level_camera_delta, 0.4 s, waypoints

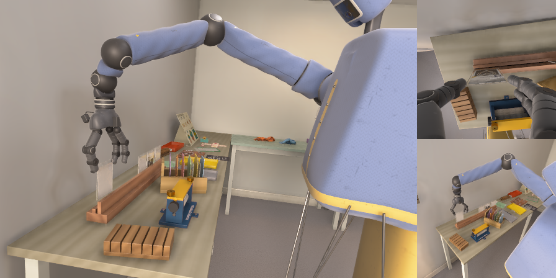R -317 239 763, 5 100 -1, 30 -1 95, 94, tips 0 -54 176, 15 54 178, -15 71 178. Camera 428, 2 17 99, 100 -9 0

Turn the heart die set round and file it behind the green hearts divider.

R505424507500541500494t500507500i500500499m500501500
